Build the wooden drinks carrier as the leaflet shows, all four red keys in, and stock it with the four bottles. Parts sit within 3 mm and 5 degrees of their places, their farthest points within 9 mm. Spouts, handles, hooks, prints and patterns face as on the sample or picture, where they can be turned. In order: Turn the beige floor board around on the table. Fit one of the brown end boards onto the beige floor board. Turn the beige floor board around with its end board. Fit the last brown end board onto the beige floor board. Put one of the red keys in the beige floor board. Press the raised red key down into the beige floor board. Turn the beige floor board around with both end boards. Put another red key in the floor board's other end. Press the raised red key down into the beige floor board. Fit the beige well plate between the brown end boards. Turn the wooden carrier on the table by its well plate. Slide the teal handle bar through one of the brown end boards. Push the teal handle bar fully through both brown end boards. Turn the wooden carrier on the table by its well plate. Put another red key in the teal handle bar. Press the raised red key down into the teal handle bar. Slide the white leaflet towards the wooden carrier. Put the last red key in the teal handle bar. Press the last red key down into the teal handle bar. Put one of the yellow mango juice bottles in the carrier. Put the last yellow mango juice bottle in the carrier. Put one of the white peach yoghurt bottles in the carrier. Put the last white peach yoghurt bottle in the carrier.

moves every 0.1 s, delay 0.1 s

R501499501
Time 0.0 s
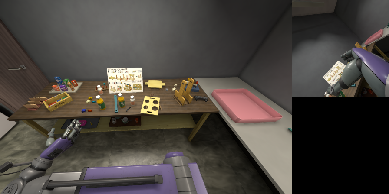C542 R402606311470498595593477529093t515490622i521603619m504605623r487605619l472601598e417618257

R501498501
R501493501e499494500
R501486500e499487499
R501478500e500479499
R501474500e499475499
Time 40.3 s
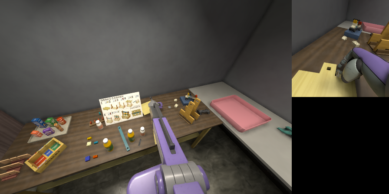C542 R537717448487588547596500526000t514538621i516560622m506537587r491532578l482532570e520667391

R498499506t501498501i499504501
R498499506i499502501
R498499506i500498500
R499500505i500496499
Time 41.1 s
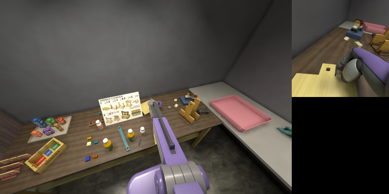C542 R535717452487587547596500526000t514537622i516561622m506537587r491532578l482532570e519667395

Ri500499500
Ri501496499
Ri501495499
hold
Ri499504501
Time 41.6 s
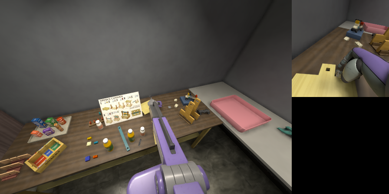C542 R535717452487587547596500526000t515537622i517559622m506537587r491532578l482532570e519667395

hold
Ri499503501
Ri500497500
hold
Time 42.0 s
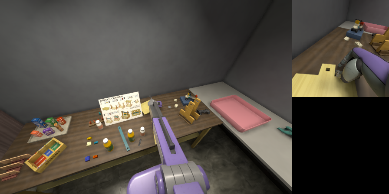C542 R535717452487587547596500526000t515536622i516563622m506537587r491532578l482532570e519667395

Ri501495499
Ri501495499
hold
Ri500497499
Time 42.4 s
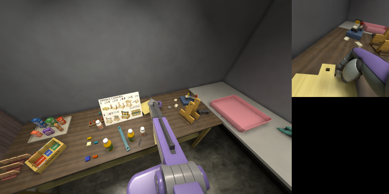C542 R535717452487587547596500526000t515536622i517556621m506537587r491532578l482532570e519667395

Ri500496499
R503496499i500498500
R506492499i500501500
R507485500500499500500t500498500i499507502
R506478501500497500500t500494500i498512502
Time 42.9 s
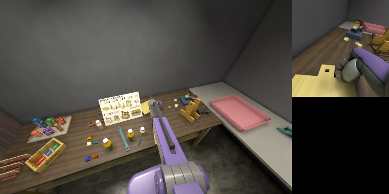C542 R536716452487587547596500526000t515536622i517553620m506537587r491532578l482532570e520666395

R504479502500492499500t500491500i498513502
R502486503500487499500t501489500i499512501
R501493504499482499500t500489500i499511501
R501495504499480499500t500489500i500511500
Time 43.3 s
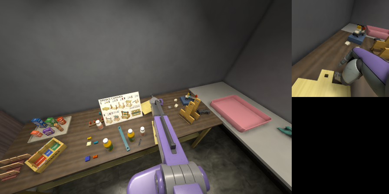C542 R538709453484588545593499535009t515528622i515567623m506537587r491532578l482532570e523660394

R501496504499480498500t500488500i500512500
R500496504500480498500t500488500i500512500
R500496504500480498500t500488500i500512499
R500495504500480499500
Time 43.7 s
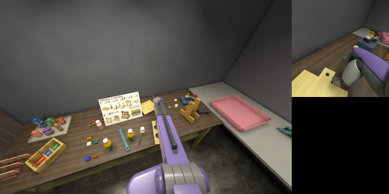C542 R537708455475589538581498559030t515514622i515581623m506537587r491532578l482532570e530658393

R501496504499480499500
R501496504499479498500
R501496504500479498500
R500496504500479498500
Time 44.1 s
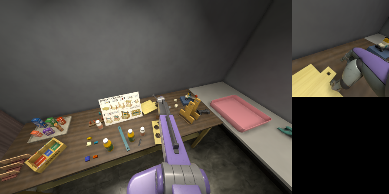C542 R537707456467590529562497579042t515506622i515589622m506537587r491532578l482532570e538657394

R500497505500480498500
R500498505499480498500
R500498504499480499500
R500498504499479499500
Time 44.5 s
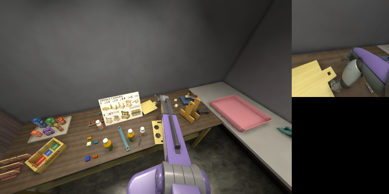C542 R537706458463591519538496592043t515506622i515589622m506537587r491532578l482532570e546656397

R499498504500479499500
R499498505500479498500
R499497504500480498500
R499498504500480498500
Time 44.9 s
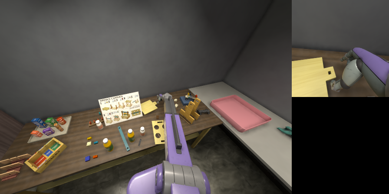C542 R536705459461592508511496599043t515506622i515589622m506537587r491532578l482532570e553656403

R499498504499480499500
R499499504499480499500
R499499504499480498500
R498500504499480498500
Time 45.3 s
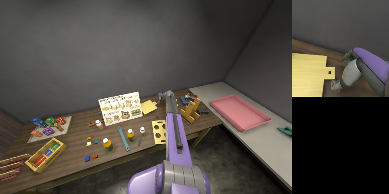C542 R536705461463593496484497599043t515506622i515589622m506537587r491532578l482532570e558655412

R498500504499480498500
R498500504499481499500
R499499503500483499500
R499499502500487499500
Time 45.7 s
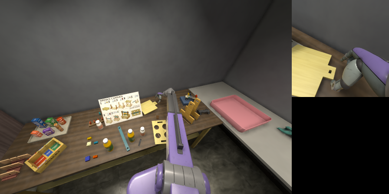C542 R535705462468594486458499591043t515506622i515589622m506537587r491532578l482532570e562655421

R499499501500492499500
hold
R500499499
hold
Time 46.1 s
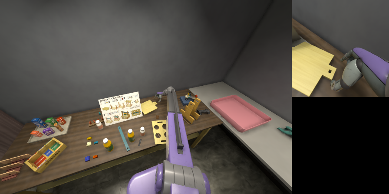C542 R535706463471594482446500584043t515506622i515589622m506537587r491532578l482532570e563655426

hold
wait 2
R496508497
R492517494t500502500i500498500
R490522493t500505500i500495501
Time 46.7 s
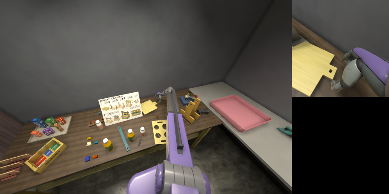C542 R534708462471594482447500585042t515506622i515589622m506537587r491532578l482532570e562655426

R491521493
R493518494t500503500i500494501
R495514496500500500500
R497508498i500496500
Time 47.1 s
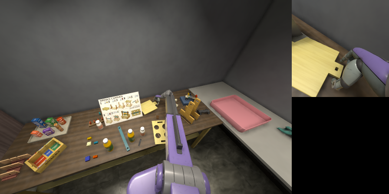C542 R531716460471594482447500585035t515510622i515583623m506537587r491532578l482532570e559663424

Rt500501500
R500499499t500502500
Rt500504500i499499500
Rt500504500i499495500
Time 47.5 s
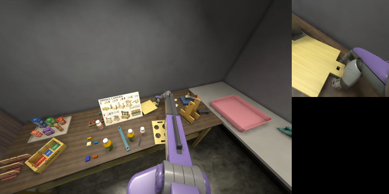C542 R530717460471594482447500585031t515512622i516580623m506537587r491532578l482532570e559665423

Rt500504500
Rt500504500i500498500
Ri500503500
hold
Rt501509498i502485499m500499499r500499498l501500499
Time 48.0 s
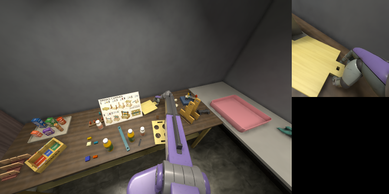C542 R530717460471594482447500585026t515516622i515577623m506537587r491532578l482532570e559665423

Rt502521494i503471495m501498496r500499496l501500497
Rt503531490i505462490l502499496
Rt503532489i504466490m500498496r500499496l502500496
Rt502534488i501465489m500498496r500499496l502500496
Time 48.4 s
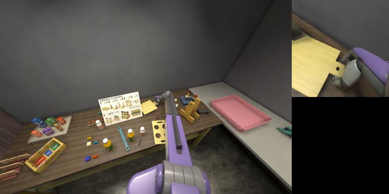C542 R530717460471594482447500585022t516518622i519573623m507535584r491531576l482531567e559665423

Rm500498496r500499496l501500496
Rt507533489m500499496r500499496l501499496
Rm500499496r500499496l501499496
R502498499i500465489m500499496r500499496l501500496
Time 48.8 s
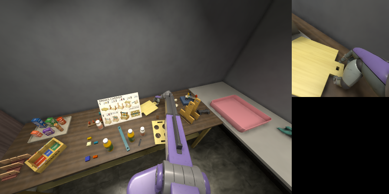C542 R530717460471594482447500585020t514518622i520573623m507533579r491530572l483531562e559665423

R509498502500502500500t506533489m500499496r500499496
R518498506500504500500m500499496r500499496
R525499509500505501500t506533489m500500496r500500496l500500499
R528499509501505501500
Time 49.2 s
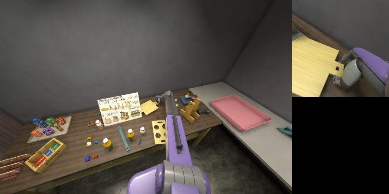C542 R533717461471594482449501586020t515518622i519573623m507532574r492528568l484531558e561665424

R528499508501506500500
R526498506500508500500t505534488m500501498r500500497
R524498501500510500500
R521498496500513500500
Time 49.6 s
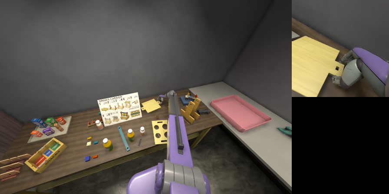C542 R544717465469594484456500590020t517518622i518573623m507532571r492529566l483531557e569665425

R516498491500514500500
R514498490500515500500
R513499489501514499500
R513499489501514499500
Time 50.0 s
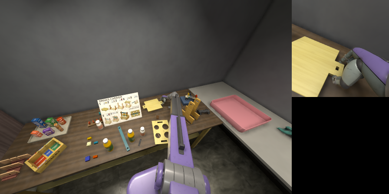C542 R551717463466594490473501596020t517518622i519573623m507533570r492528565l483531557e573665418

R513499489500514500500
R512498490500514500500
R510498491500513500500
R508498493500510500500
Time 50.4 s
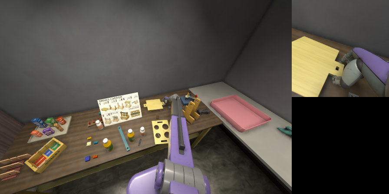C542 R556717459466594496491500600020t517518622i519573623m507533570r492528565l483531557e573664410

R505499496500506500500t506533488
hold
R500499499
hold
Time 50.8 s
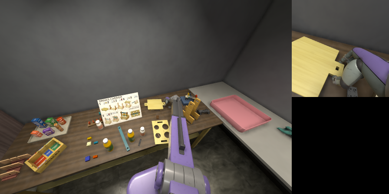C542 R558717458465594500500501600020t517518622i519573623m507533570r492528565l483531557e572664406

hold
hold
hold
R500499496500504500500
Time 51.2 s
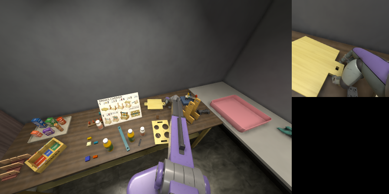C542 R558717457465594500500500600020t518518622i519573623m507533570r492528565l483531557e572664406

R500499492500509500500
R499499489500513500500
R499499488500515500500
R498499488500516500500
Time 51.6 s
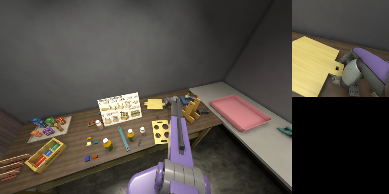C542 R558717455465594503510500600020t517518622i519573623m507533570r492528565l483531557e570664402

R497498488500516500500t507534488
R496498488500515499500
R496498488500515499500
R495499488500516500500
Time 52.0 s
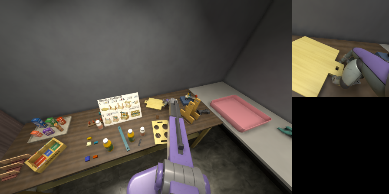C542 R557717451467594510531500595020t518518622i519573623m507533570r492528565l483531557e563664395

R495499489500516500500
R494499489500516500500
R493499489500516500500
R492499489500516500500
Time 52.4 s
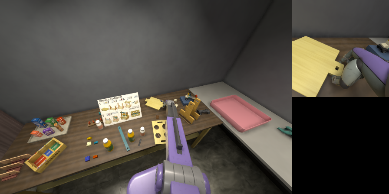C542 R555717447470594517549500587020t519518622i519573623m507533570r492528565l483531557e555663389

R491500490499515500500
R490499491499516500500
R490499492500516500500
R490499492500516500500
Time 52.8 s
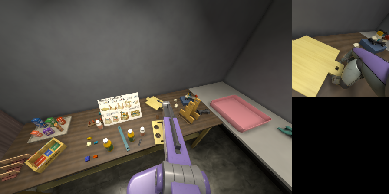C542 R551717443474594522566500575020t519518622i519573623m507533570r492528565l483531557e546663385

R490499492500516500500
R489499492500516500500
R488499492500516501500
R488499493500516501500
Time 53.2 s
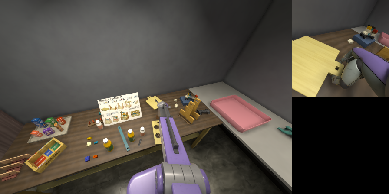C542 R548717441480594527581500559020t519518622i519573623m507533570r492528565l483531557e537663384

R487498494500516500500
R487498497500516500500
R486499498500516500500
R488500499500513500500
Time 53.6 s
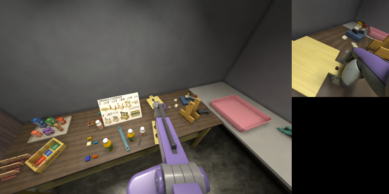C542 R543717439486594531591500541020t519518622i519573623m507533570r492528565l483531557e527663384

R490499499500510500500
R495499500500506500500
R498499500
hold
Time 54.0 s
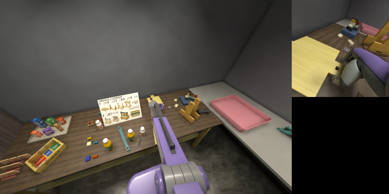C542 R539717439491594533596499528020t519518622i519573623m507533570r492528565l483531557e520663387

hold
Rt503534488
hold
hold
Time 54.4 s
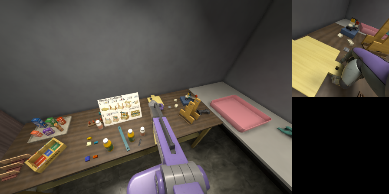C542 R539717439491594533596499527020t520518622i518573623m507533570r492528565l483531557e520663387

R500499500
R500499503499500501500
R499499505
R499499506
R498499505
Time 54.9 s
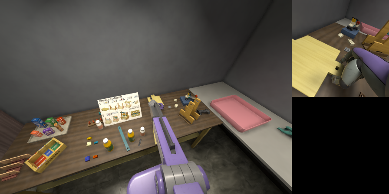C542 R538717440491594532596500527020t520518622i518573623m507533570r492528565l483531557e520663389

R498499505
R499499506
R499499506
R499499506t502534488
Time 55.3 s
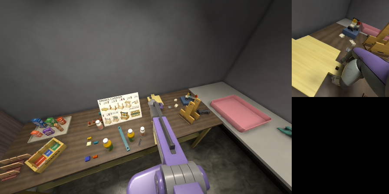C542 R538717442491594532596500527020t520518622i518573623m507533570r492528565l483531557e519663391

R498499506
R500499499
hold
R500500498
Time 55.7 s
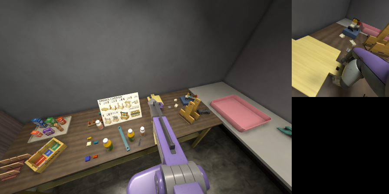C542 R537717443491594532596500527020t518518622i517573623m507533570r492528565l483531557e519663393

hold
hold
hold
R503499500501498500500
R506499501501495500500
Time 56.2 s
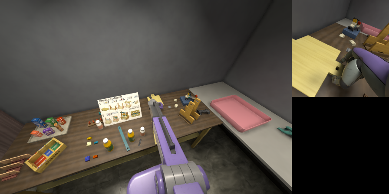C542 R538717443491594532596500527020t519518622i518573623m507533570r492528565l483531557e519663392

R507499502500494500500
R507499501500495500500
R504499500500497500500
R502500499500498501500t501534488
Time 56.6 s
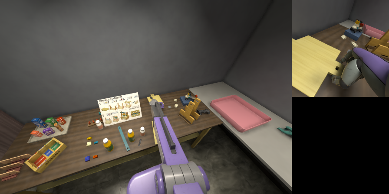C542 R540717443489594532594500533020t519518622i518573623m507533570r492528565l483531557e522663391

hold
hold
R500498500500500500500
hold
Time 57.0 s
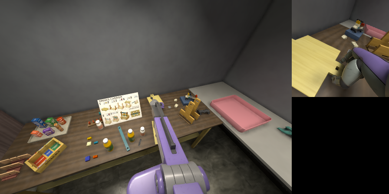C542 R540717443488594532594500534020t519518622i518573623m507533570r492528565l483531557e523664391

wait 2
Rt501518496i500482497r500500499
Rt501500500i499500500r500500499l501500500
Rt500499500i500501500r499500500l500500499
R501499499r499500500l500500501
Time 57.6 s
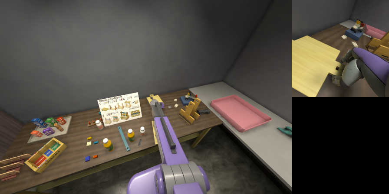C542 R540717443488594532594500534021t518517622i517574623m507533570r492528565l483531557e523663391

Rt501500500i501500500r500500499l500500501
Rt501500500i501500500r501500500
Rt501496500i501504500m500500501
Rt499494500i499509500m500501508r500500503l500501505
Rt498496500i498507500m500502509r499502506l500499507
